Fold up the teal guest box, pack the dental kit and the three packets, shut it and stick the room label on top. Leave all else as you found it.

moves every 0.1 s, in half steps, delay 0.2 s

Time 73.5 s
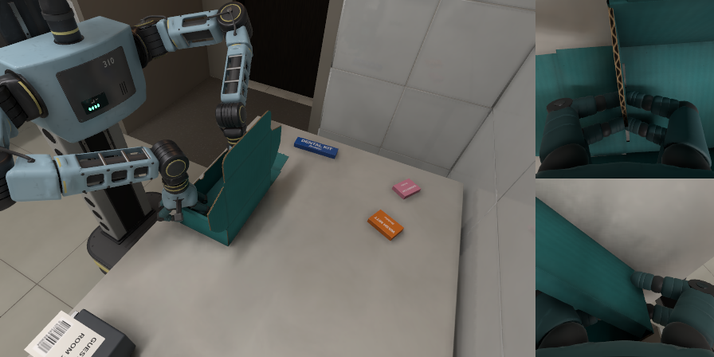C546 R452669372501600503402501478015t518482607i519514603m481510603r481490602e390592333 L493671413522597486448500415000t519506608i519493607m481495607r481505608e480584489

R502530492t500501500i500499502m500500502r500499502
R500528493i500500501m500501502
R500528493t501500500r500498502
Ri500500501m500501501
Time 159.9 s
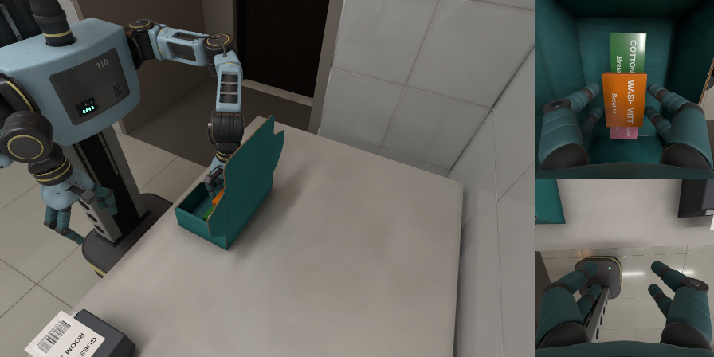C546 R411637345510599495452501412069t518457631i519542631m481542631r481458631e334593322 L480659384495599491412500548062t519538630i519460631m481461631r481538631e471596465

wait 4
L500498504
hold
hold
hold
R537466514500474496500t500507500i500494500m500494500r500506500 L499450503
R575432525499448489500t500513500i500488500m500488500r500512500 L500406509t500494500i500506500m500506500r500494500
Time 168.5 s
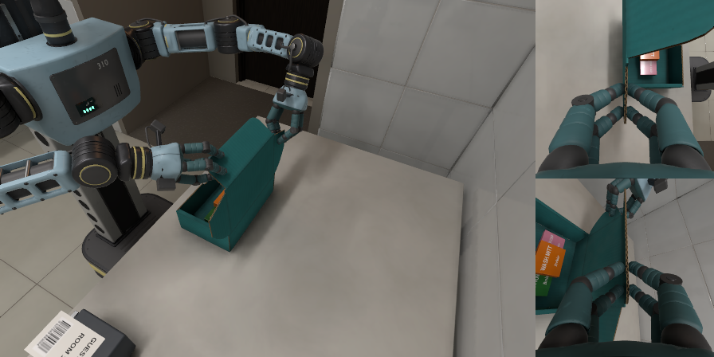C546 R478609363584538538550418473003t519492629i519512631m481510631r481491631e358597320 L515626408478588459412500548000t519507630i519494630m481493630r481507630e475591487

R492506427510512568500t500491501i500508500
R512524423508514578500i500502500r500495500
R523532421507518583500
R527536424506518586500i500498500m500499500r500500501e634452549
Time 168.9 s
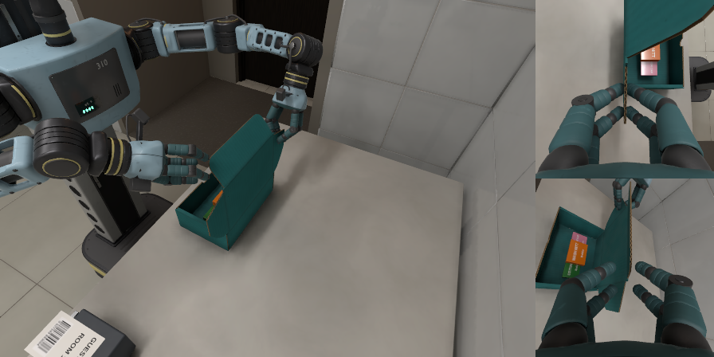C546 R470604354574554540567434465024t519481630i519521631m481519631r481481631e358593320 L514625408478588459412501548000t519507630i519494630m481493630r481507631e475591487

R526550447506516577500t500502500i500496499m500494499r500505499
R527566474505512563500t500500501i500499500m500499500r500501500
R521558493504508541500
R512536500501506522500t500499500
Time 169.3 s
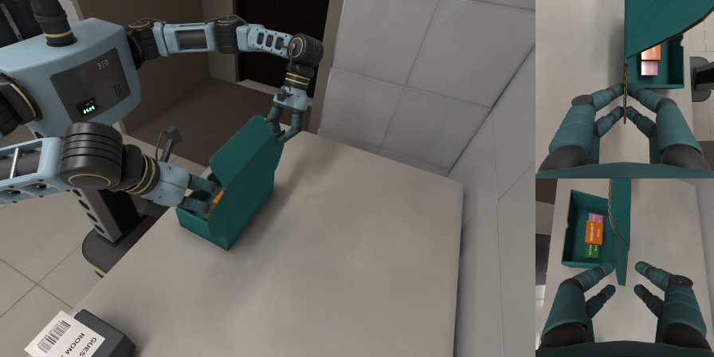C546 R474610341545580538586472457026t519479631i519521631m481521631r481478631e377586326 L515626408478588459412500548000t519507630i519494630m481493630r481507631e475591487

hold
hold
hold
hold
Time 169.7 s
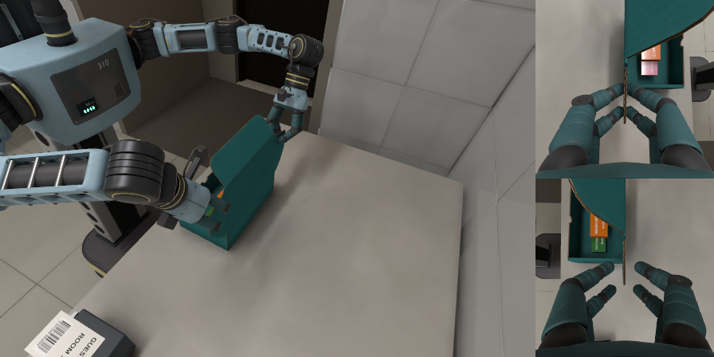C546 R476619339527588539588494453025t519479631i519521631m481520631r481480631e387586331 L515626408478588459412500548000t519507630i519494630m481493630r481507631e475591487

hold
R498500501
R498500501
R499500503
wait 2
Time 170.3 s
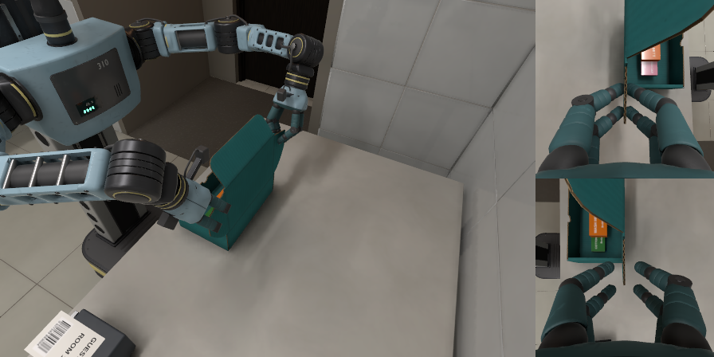C546 R477619339527588539588494452025t519479631i519521631m481520631r481480631e387586331 L515626408478588459412500548000t519507630i519494630m481493630r481507631e475591487

hold
R505524513502500504500t500503500i500498500m500498500r500502500
R513546523504502507500t500503499i500495499m500494499r500505499
R512546521504502507500t500504500i500496500m500496500r500504500
Rt500504500i500496500m500495500r500504500
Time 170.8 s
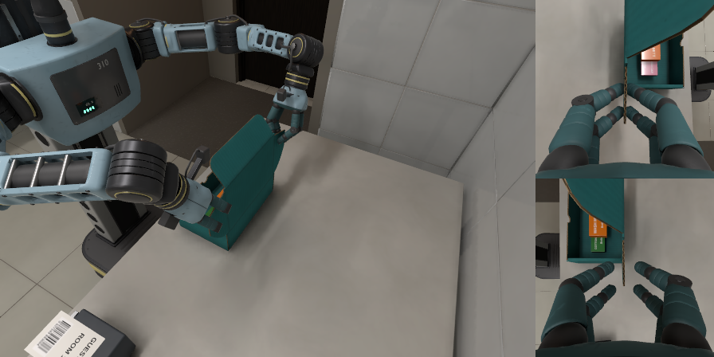C546 R477620340527588539588494452025t519479631i519520631m481520631r481480631e388586332 L514626408478588459412500548000t519507630i519494630m481493630r481507631e475591487

R501510506501500502500i500497501m500496501r500503501
Rt500504501i500497501m500496501r500504501
Rt500504500i500496500m500495500r500504500
Rt500504500i500495500m500494500r500505500
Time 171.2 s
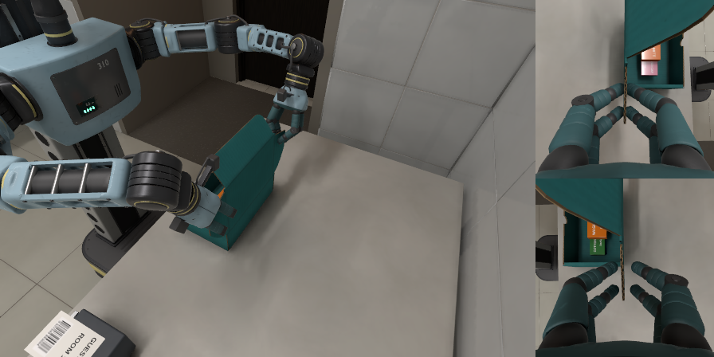C546 R479626342524588540587498451015t519484631i519516631m481515631r481484631e390589333 L515626408478588459412500548000t519507630i519494630m481493630r481507631e475591487

Rt500505500i500495500m500494500r500505500
R496498502t500505500i500495500m500494500r500505500
Rt500505500i500495500m500495500r500505500
Rt500500499i500495500m500499500r500505500
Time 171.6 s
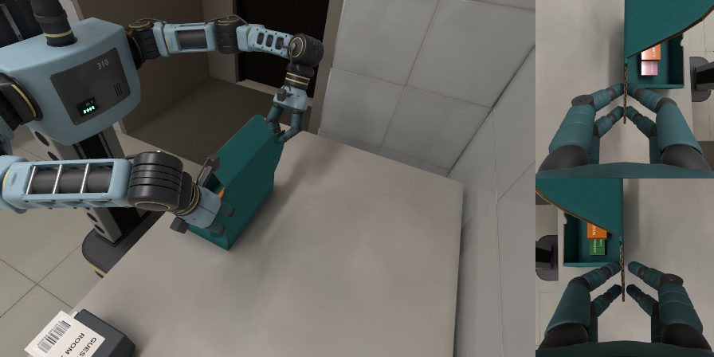C546 R479626342524588540588498452008t519488631i519512631m481510631r481488631e391589333 L515626408478588459412500548000t519507630i519494630m481493630r481507631e475591487

Rt500502499i500498499m500496498r500502499
Rt500508496i500491495m500487493r500511494
Rt500514494i500483490m500478488r500519489
Rt500516492i500478487m500475485r500524486
Ri500479488
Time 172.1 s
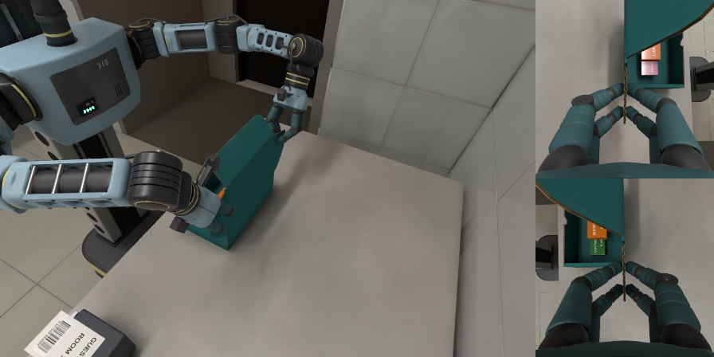C546 R479626342524588540588498452000t519491631i519507631m481507632r481492631e391589333 L515626408478588459412500548000t519507630i519494630m481493630r481507631e475591487

hold
Rt500514493
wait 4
R496498500
hold
hold
R493498504500516500500 L495498503499484498500
R486498508500534500500 L491498505498468496500
R478498514502554499500 L482498508498446496500e500492566
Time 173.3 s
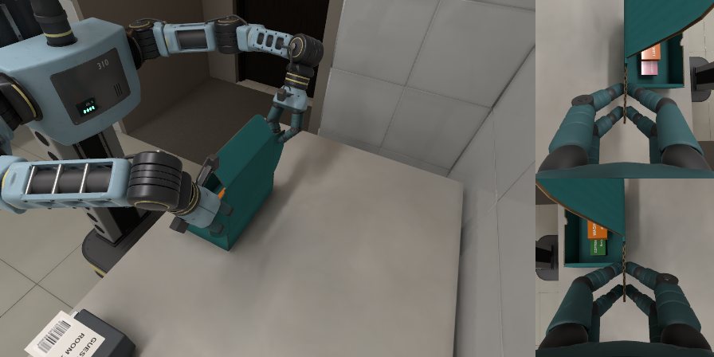C546 R479626342524588540588498452000t519493630i519506630m481506631r481493631e390589333 L514626408478588459412500548000t519507630i519494630m481493630r481507631e475591487

R475496521502570499500 L474498510499430498500e494486576
R473498526502584499500 L465498508498416501500
R476498531504592498500e443474479 L462498505496408502500
R481498536504596498500e456464490 L461498499496404502500
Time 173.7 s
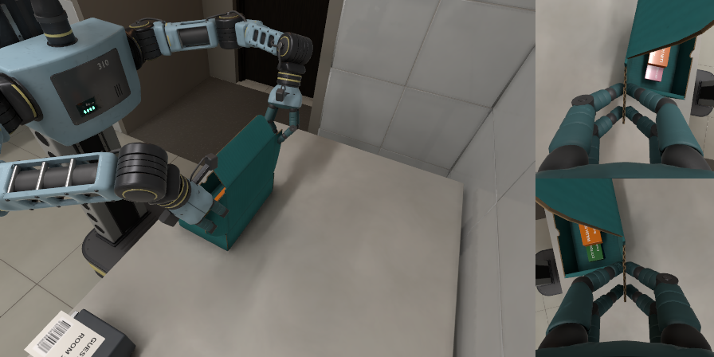C546 R477626344533588533573498431000t519493630i519506630m481506631r481493631e382588328 L513626409490588454403502525000t519507630i519494630m481493630r481506630e475590497

R484498538504598498500e478462501 L460498494496402502500
R490498540504598498500e501462511 L461500487496402502500
R494500540504598498500e521460521 L463500482496402500500
R501500538504594498500 L468498479497406499500
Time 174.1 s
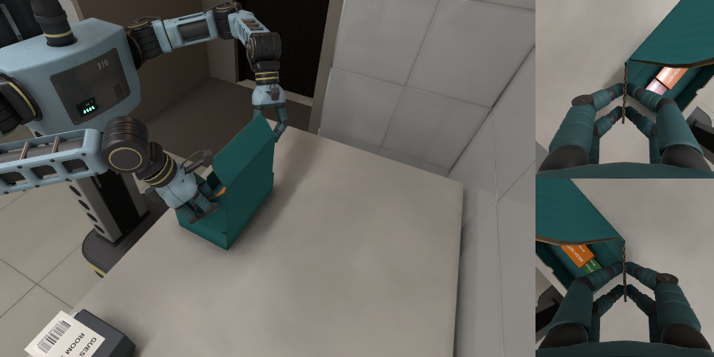C546 R474626348546588512528498404000t519493630i519506630m481506631r481493630e374583325 L508626409514588455404502472000t518507630i519494630m481493630r481506630e473586506

R504498537504590498500 L471498477497410499500
R508498532501584497500 L478498476498416501500
R506500528500574496500 L480500477496426497500
R494504526494552485500 L476504490491448487500
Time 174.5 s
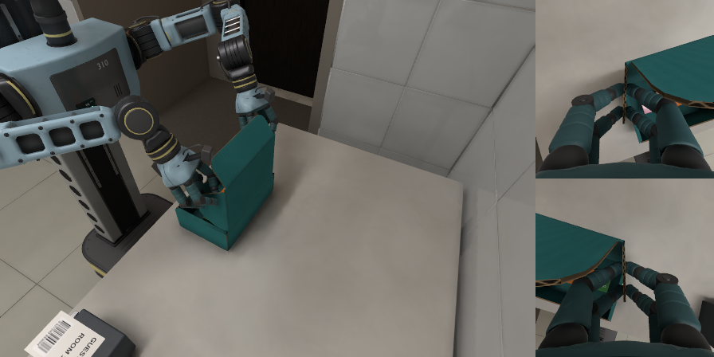C546 R474626354546588488475500403000t519493630i519506630m481506631r481493630e378577329 L503626406535588467431501427000t518507630i519494630m481493630r481506630e473580500

R479512525487532473500 L468512504484470475500
R466520526480514463500 L460520518478486464500
R457528526476506456500 L455528522474494457500t500487493m500523486r500479488
R457534526475502454500 L456534524473498455500
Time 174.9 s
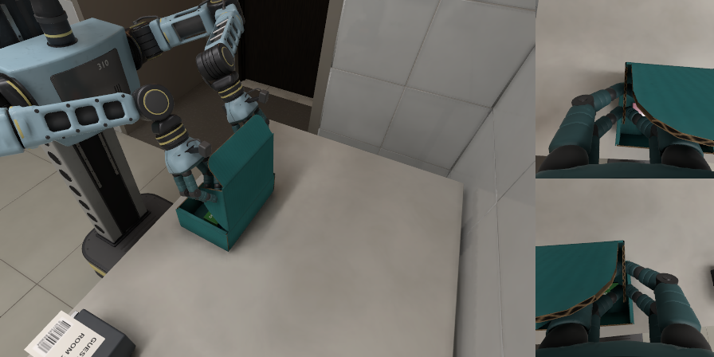C546 R474627357545584470445501417000t519493630i519506630m481506631r481493630e383573334 L500627404549584478459500409000t518507631i519494630m481493630r481506630e472577493

R458538523476500452500 L457538521474500453500
R461542521477500453500e512520498 L462540518475500454500e507522496
R467542518478500455500 L466542517474500457500e508526482
R471542518479500457500 L469540515475500459500
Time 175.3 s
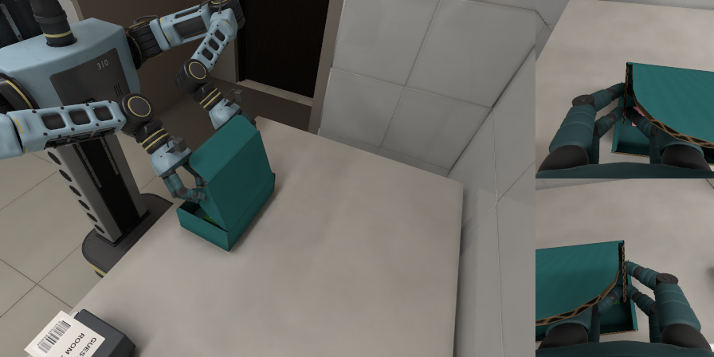C546 R467631361564565458443503418000t519493630i519506630m481506631r481493630e381574332 L493631408569565468461497408000t518508630i519495630m481493630r481506630e473579498

R476538515481500460500 L473538513477500462500
R483528511486500474500 L482526508486500474500
R489514506492500486500 L489514504
L494504501497500495500
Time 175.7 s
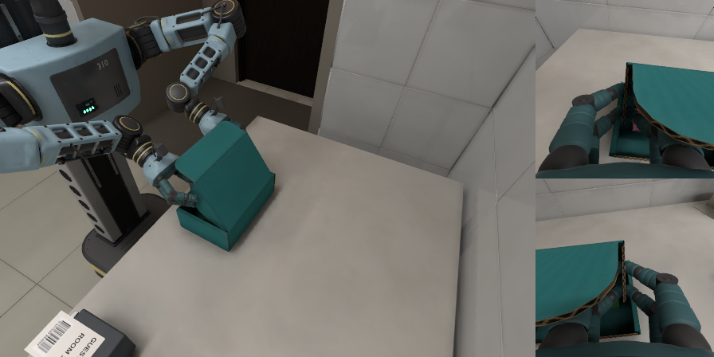C546 R463637364577542452445506417000t519493630i519506630m481506631r481493630e385579332 L489638410582542461459494409000t518508630i519495630m481493630r481506630e474583495

hold
hold
hold
Rt500507497i500489495m500487494r500512494
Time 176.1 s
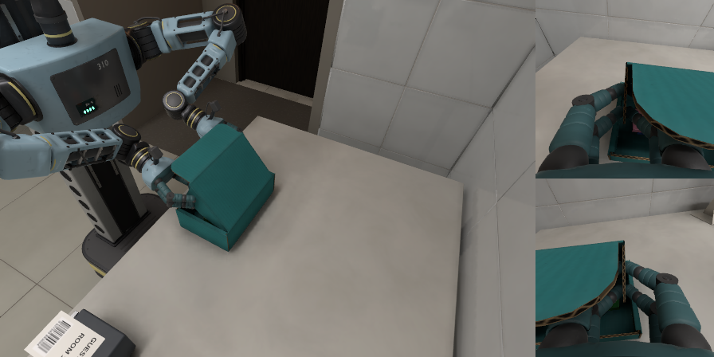C546 R462639364580535451445507417000t519493630i519506630m481506631r481493631e387581333 L487639411584536459459493409000t518508630i519494630m481493630r481506630e475586493

Rt500499500i500499500m500501500r500501500
R500500500t500498500i500502500m500502500r500498500
Rt500496500i500504500m500504500r500496500
Rt500494500i500506499m500507499r500493499
Ri500507500m500507499r500494500
Rm500506499
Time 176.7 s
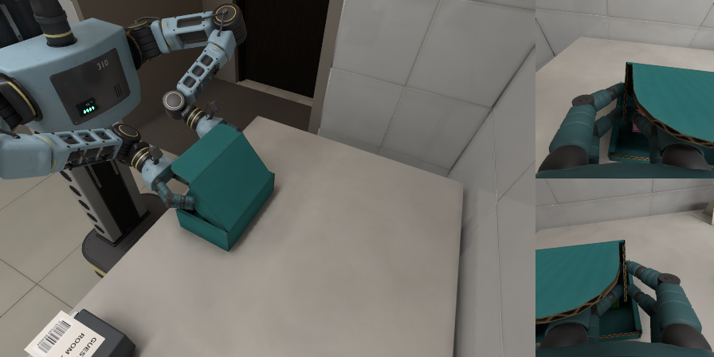C546 R462639364579535451445507417002t519491630i519509631m481509632r481491631e387581333 L487639411584536459459493409000t518508630i519494630m481493630r481506630e475586493

Ri500503501
R497500499496496502500t500495501i500505501m500506499r500495501
R494500494491488505500i500504500m500504499
R478500501482494501500t500495500i500505500m500503500r500494500
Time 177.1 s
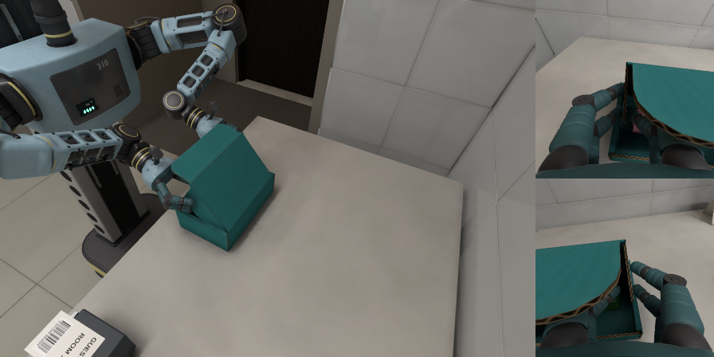C546 R462639364579535451445507417014t519485631i519515631m481518631r481486631e388581333 L487639411584536459459493409000t518508630i519494630m481493630r481506630e475586493

R453502519475514491500t500497500e553510535
R439492538473534492500e592508572
R442474548480550504500e598492590
R449470523490550519500e558488559
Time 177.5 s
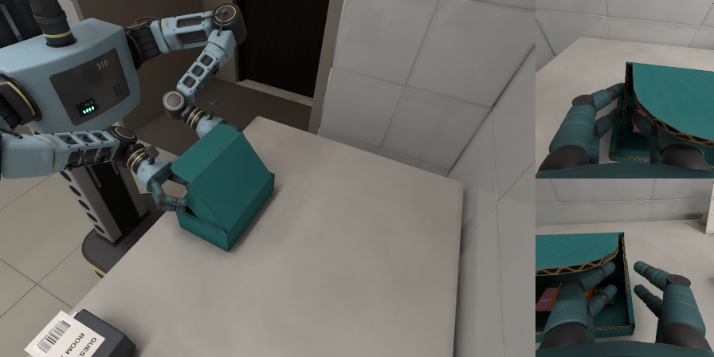C546 R457640365579530447445499417024t519480631i519520631m481521631r481480631e388581334 L487639410584536459459493409000t518508630i519494630m481493630r481506630e475585493

R453486473499540530500e499490503
R466502421511520537500
R490506387525500541500 Lr500480489
R508508377536478537500t500498500i500502500m500501500r500498500
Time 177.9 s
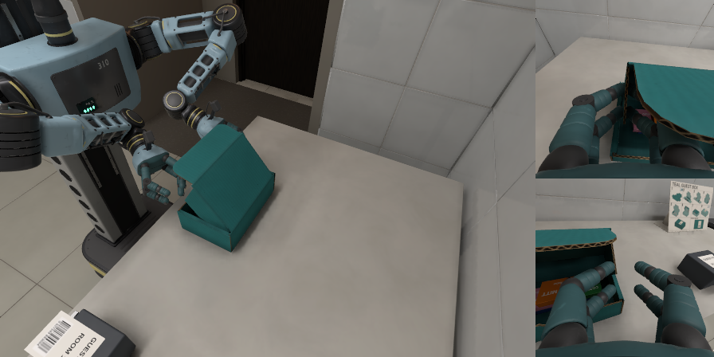C546 R450636368563532429428489431025t519479631i519521631m481521631r481479631e399580343 L488639411584536459459493409000t518508630i519495630m481493630r481506630e475585492

R510510385542460523500
R502510396545456516500t500495500i500505500m500504500r500496500
R495502407548462521500i500504500e316554448
R491480439541458530500t500496500i500505500m500505500r500496500e362548473
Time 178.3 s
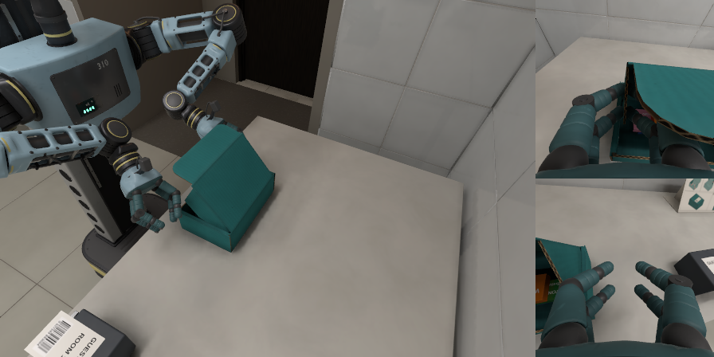C546 R450639349557556440435486425027t519478631i519522631m481522631r481478631e374578327 L487639411584536459459493409000t518508630i519495630m481493630r481506630e475585493

R490450482528442530500i500503500r500497500e401528490
R487426523514424529500e434504500
R487412546505414525500e462488505
R486408553502410524500e486476508
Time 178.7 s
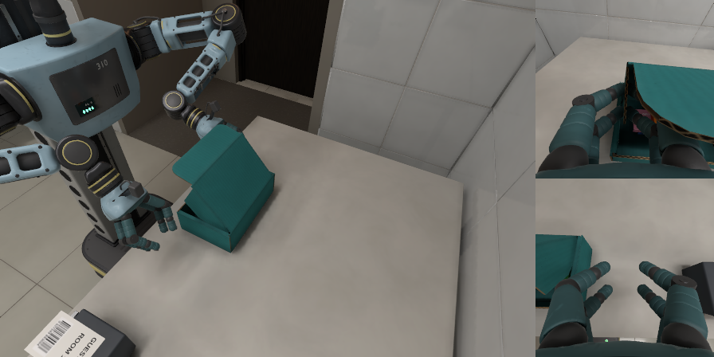C546 R448637338558577474462497408037t519473631i519527631m481527631r481474631e349585321 L487639410584536459459493409000t518508630i519495630m481493630r481506630e475585493

R487408555500408525500e508470507
R490410560498408526500
R495414566496410525500
R513428577486418524500
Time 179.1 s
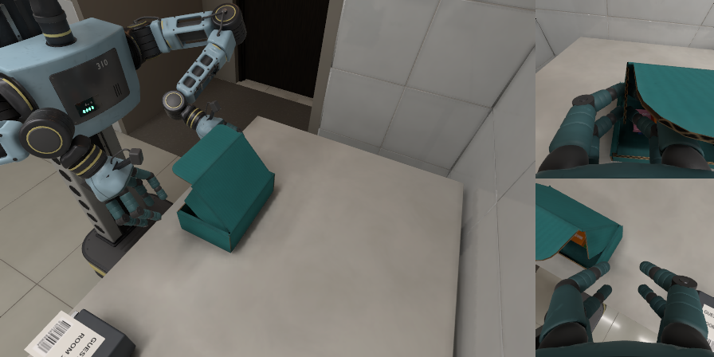C546 R446622347552585502511496401038t519473631i519527631m481527631r481473631e344582322 L487639410584536459459493409000t518508630i519495630m481493630r481506630e475585492

R537448592473430517500
R563468607458440511500e626422551
R582482619447450507500
R592492625440456503500
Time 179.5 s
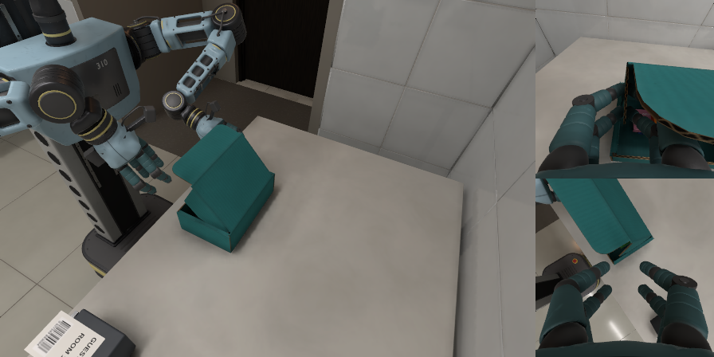C546 R449612359537592514553491416038t519473631i519527631m481527631r481473631e355574324 L487639410584536459459493409000t518508630i519495630m481493630r481506630e475585492

R597496627437458498500
R589504616443460497500
R571514596452468497500e598468604
R545528569467478498500
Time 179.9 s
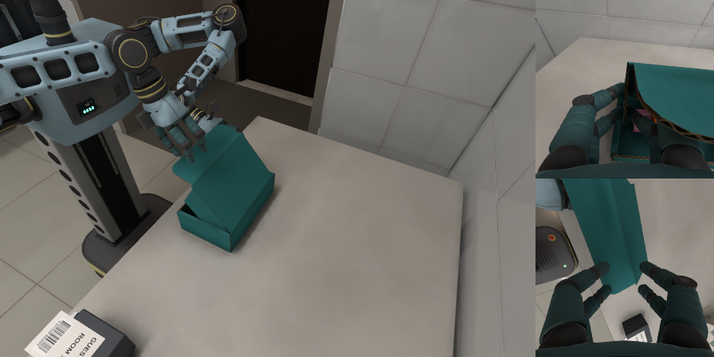C546 R464610378534594492573469439038t519473631i519527631m481527631r481473631e378561338 L487639411584536459459493409000t518508630i519495630m481493630r481506630e475585492

R519542540482488496500
R505542518
hold
R496512502
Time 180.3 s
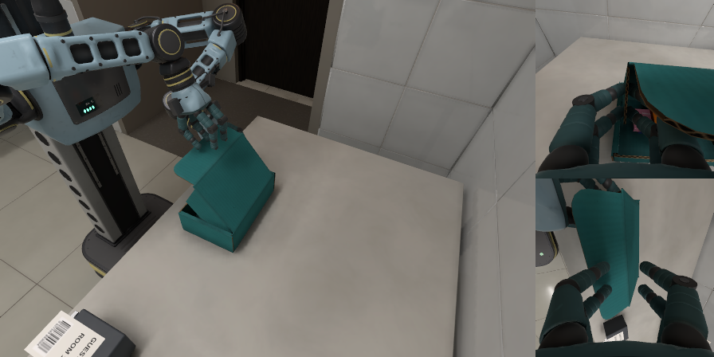C546 R471615389536591480579459455038t519473631i519527631m481527631r481473631e392558352 L488639411584536459459493409000t518508630i519495630m481493630r481506630e475585492

hold
Rt500499500
Rr500499500
Lt500489495i500516491m500518490r500484492
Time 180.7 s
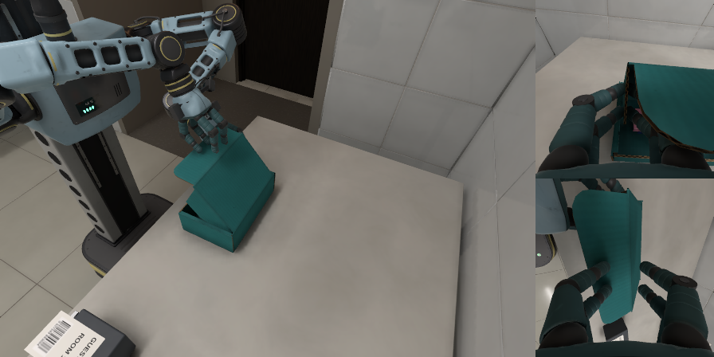C546 R471617389537591480579458456037t519474631i519527631m481527631r481474631e392558352 L487639411584536459459493409000t518508630i519495630m481493630r481506630e475585492

L501496497504498500500t500496498i500506497m500506497r500495497
Rr500498501 L503492496508498502500t500501500i500499500m500499500r500501500
L504492498512502500500t500503500i500497500m500497500r500503500
R497500499 L497494504511504496500t500501500i500499500m500500499r500501500
Rt500499500 L470498516507490484500t500502500i500498500m500499500r500502500e497498458
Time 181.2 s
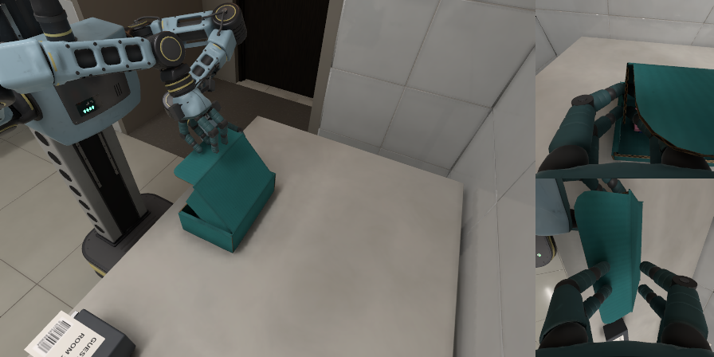C546 R471617389537591480579458456037t519473631i519527631m481527631r481474631e392558352 L488639411584537460459495409000t518509631i519494631m481492631r481507631e475585492

L441496526504472475500t500509500i500490500m500492500r500510500e489498397
L428480523512456480500t500512500i500488500m500490500r500511500e477484367
Rr500498500 L436466521519448494500t500509500m500490500r500510500e467466379
Rr500498500 L474474540525456509500t500504500i500494500e474452444
